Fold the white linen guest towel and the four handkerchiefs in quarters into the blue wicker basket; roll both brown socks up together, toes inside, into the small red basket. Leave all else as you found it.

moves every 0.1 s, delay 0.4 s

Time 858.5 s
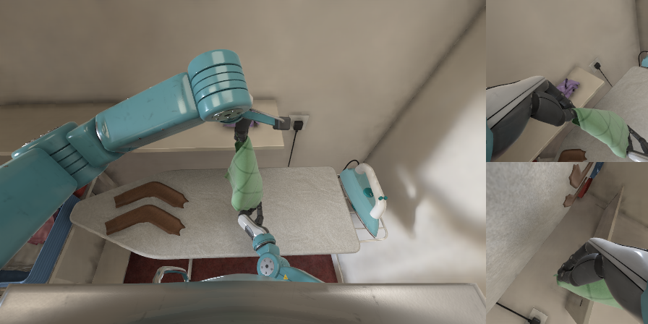C555 R516669326535527590407500536000t515541625i521548625m508548626e568610239 L503588332500600500490500401000t518459624i522450625m506459622e433568300 E500554

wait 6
R504497500498501500500 L497501499
R508494500496501502500 L494502499500502500500
R512490499494502504500 L490503499500504500500
R516487499492503505500 L487505498500505500500
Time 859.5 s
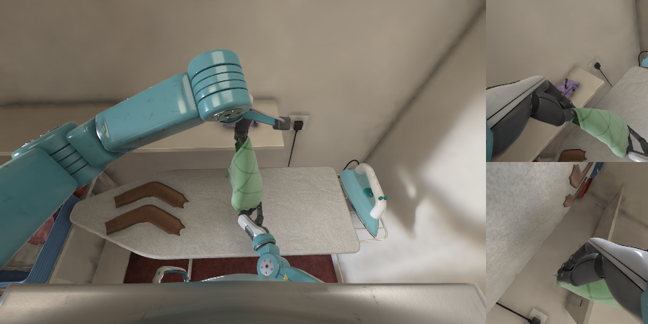C555 R516669326535527590407500536000t515541625i521548625m508548626e568610239 L503588332500600500490500401000t518459624i522450625m506459622e433568300 E500554

R520483500490503506500 L484507497500505500500
R522480500489503507500 L483509496500506500500
R520477500489503508500 L483510496500507500500
R518477500489503508500 L483511497500507500500
